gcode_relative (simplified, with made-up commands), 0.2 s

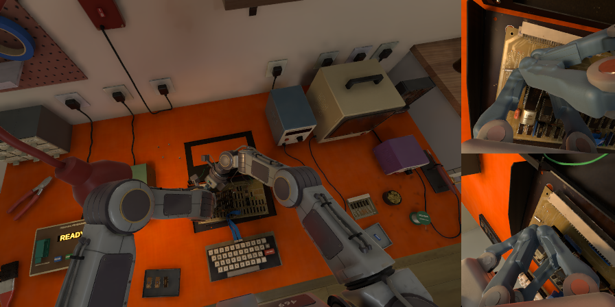R 380 54 41, -34 63 -70, 48 -53 -70, 0. L 356 51 30, 32 -3 -95, -8 -100 1, 24. Base. Camera 216 -11 786, 37 -8 -93, -20 -98 0

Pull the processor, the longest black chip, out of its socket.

T2 G91 G1 X0.0 Y0.0 Z0.0 A-0.2 B-0.1 C0.0 S12.9
